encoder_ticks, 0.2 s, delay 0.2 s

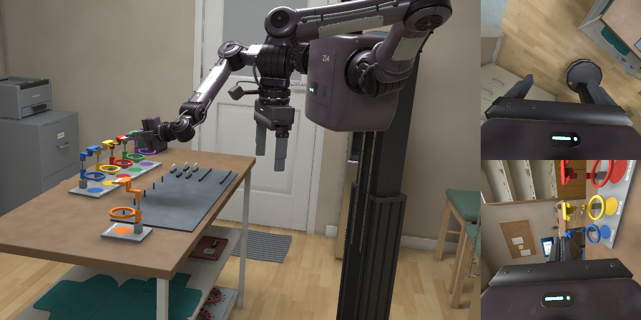R joints 87 51 -128 92 -1 -73 38, 650 -393 213, 78 -57 -24, -21 13 -97, 1. L joints -17 127 17 112 -72 31 128, 423 374 352, 0 0 -100, 0 -100 0, 110. Torso joints 818. Base. Camera 818 1394 661, -29 -91 -28, -96 29 5
3042,2628,594,3100,2040,1212,2476,1,1858,3497,2239,3318,1231,2403,3503,110,818,0,0,2048

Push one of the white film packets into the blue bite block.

2948,2389,479,2813,2169,1135,2541,0,1862,3495,2238,3321,1229,2402,3504,110,818,0,0,2048
